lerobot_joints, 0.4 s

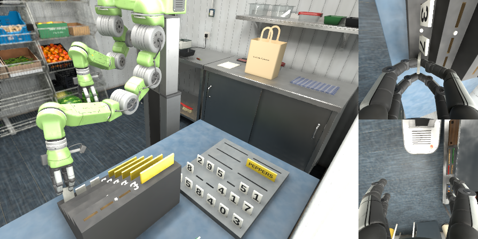R joints -33 -58 96 80 105 165 47, 314 -49 162, 0 0 -100, 0 100 0, 126, tips 18 -74 147, 18 74 147, -18 74 147, -18 -74 147. L joints 17 6 46 57 25 -116 -66, 572 408 82, 15 30 -94, -10 95 29, 0, tips 18 9 145, 18 -7 145, -18 -4 146, -18 5 146. Torso joints 763. Base. Camera 594 1031 678, -55 -65 -52, -78 63 4
{"right_j1.pos": -32.5, "right_j2.pos": -57.9, "right_j3.pos": 96.2, "right_j4.pos": 80.3, "right_j5.pos": 104.7, "right_j6.pos": 165.0, "right_j7.pos": 47.3, "right_grip.pos": 100, "right_thumb_x.pos": 18.4, "right_thumb_y.pos": -73.8, "right_thumb_z.pos": 146.7, "right_index_x.pos": 18.4, "right_index_y.pos": 73.6, "right_index_z.pos": 146.7, "right_middle_x.pos": -18.4, "right_middle_y.pos": 73.6, "right_middle_z.pos": 146.7, "right_ring_x.pos": -18.4, "right_ring_y.pos": -73.6, "right_ring_z.pos": 146.7, "left_j1.pos": 16.6, "left_j2.pos": 5.9, "left_j3.pos": 45.8, "left_j4.pos": 56.9, "left_j5.pos": 24.6, "left_j6.pos": -116.1, "left_j7.pos": -66.3, "left_grip.pos": 0, "left_thumb_x.pos": 17.9, "left_thumb_y.pos": 8.9, "left_thumb_z.pos": 145.4, "left_index_x.pos": 18.4, "left_index_y.pos": -7.2, "left_index_z.pos": 145.4, "left_middle_x.pos": -18.4, "left_middle_y.pos": -4.4, "left_middle_z.pos": 146.5, "left_ring_x.pos": -18.4, "left_ring_y.pos": 5.4, "left_ring_z.pos": 146.5, "t1.pos": 762.7, "forward.pos": 0.0, "left.pos": 0.0, "turn_left.pos": 0.0}

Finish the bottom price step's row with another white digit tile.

{"right_j1.pos": -32.6, "right_j2.pos": -58.0, "right_j3.pos": 96.2, "right_j4.pos": 80.3, "right_j5.pos": 104.7, "right_j6.pos": 165.0, "right_j7.pos": 47.3, "right_grip.pos": 100, "right_thumb_x.pos": 18.4, "right_thumb_y.pos": -73.8, "right_thumb_z.pos": 146.7, "right_index_x.pos": 18.4, "right_index_y.pos": 73.6, "right_index_z.pos": 146.7, "right_middle_x.pos": -18.4, "right_middle_y.pos": 73.6, "right_middle_z.pos": 146.7, "right_ring_x.pos": -18.4, "right_ring_y.pos": -73.6, "right_ring_z.pos": 146.7, "left_j1.pos": 24.0, "left_j2.pos": 20.1, "left_j3.pos": 41.6, "left_j4.pos": 40.5, "left_j5.pos": 40.3, "left_j6.pos": -121.3, "left_j7.pos": -66.9, "left_grip.pos": 0, "left_thumb_x.pos": 18.0, "left_thumb_y.pos": -7.0, "left_thumb_z.pos": 137.5, "left_index_x.pos": 18.4, "left_index_y.pos": 16.5, "left_index_z.pos": 132.7, "left_middle_x.pos": -18.4, "left_middle_y.pos": 22.9, "left_middle_z.pos": 130.3, "left_ring_x.pos": -18.4, "left_ring_y.pos": -21.4, "left_ring_z.pos": 131.2, "t1.pos": 762.6, "forward.pos": 0.2, "left.pos": 0.0, "turn_left.pos": 0.0}
